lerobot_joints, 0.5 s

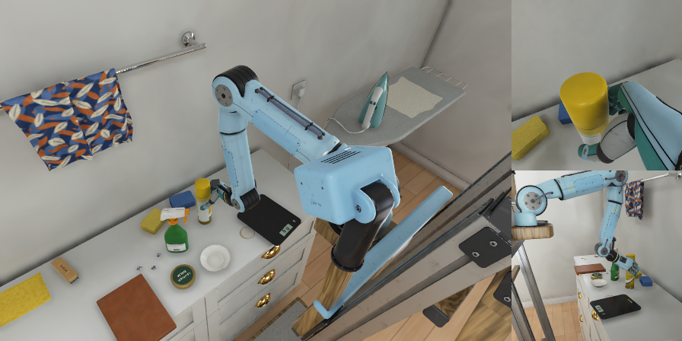R joints -11 69 4 127 11 -70 56, 693 71 129, 43 51 -74, 76 -65 0, 65, tips 15 6 124, 21 87 125, 4 87 125, -12 87 122, -27 89 109. Torso joints 872. Camera -37 527 1137, 51 -50 -70, -65 -76 6
{"j1.pos": -11.1, "j2.pos": 69.4, "j3.pos": 3.8, "j4.pos": 127.0, "j5.pos": 11.5, "j6.pos": -70.5, "j7.pos": 56.3, "grip.pos": 68, "thumb_x.pos": 15.1, "thumb_y.pos": 6.5, "thumb_z.pos": 124.4, "index_x.pos": 20.6, "index_y.pos": 86.8, "index_z.pos": 125.4, "middle_x.pos": 3.7, "middle_y.pos": 86.8, "middle_z.pos": 125.1, "ring_x.pos": -12.5, "ring_y.pos": 87.4, "ring_z.pos": 121.9, "little_x.pos": -27.4, "little_y.pos": 89.5, "little_z.pos": 109.1, "t1.pos": 872.4}

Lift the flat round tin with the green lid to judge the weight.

{"j1.pos": -8.1, "j2.pos": 65.7, "j3.pos": 1.9, "j4.pos": 136.0, "j5.pos": 7.1, "j6.pos": -75.5, "j7.pos": 57.7, "grip.pos": 77, "thumb_x.pos": 15.1, "thumb_y.pos": 2.8, "thumb_z.pos": 124.4, "index_x.pos": 20.7, "index_y.pos": 90.6, "index_z.pos": 125.4, "middle_x.pos": 3.7, "middle_y.pos": 90.6, "middle_z.pos": 125.1, "ring_x.pos": -12.5, "ring_y.pos": 90.4, "ring_z.pos": 122.0, "little_x.pos": -27.4, "little_y.pos": 92.1, "little_z.pos": 108.5, "t1.pos": 872.4}
